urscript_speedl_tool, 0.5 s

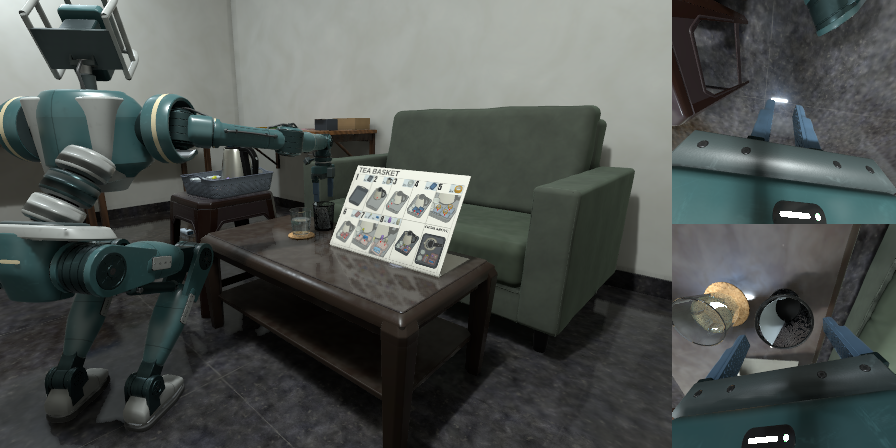R -50 282 1457, 0 100 0, 44 0 90, 104. L -842 176 1410, 0 100 0, -76 0 -65, 27. Base. Camera 817, 0 26 96, 100 1 0

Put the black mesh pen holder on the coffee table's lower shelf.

speedl(in_tool([0.002, 0.001, 0.033, 0.00, 0.00, 0.00]), a=5) # right
rq_move(15) # right
speedl(in_tool([0.000, 0.000, 0.000, 0.00, 0.00, 0.00]), a=5) # left
rq_move(193) # left
set_base([0.000, 0.000, 0.000])
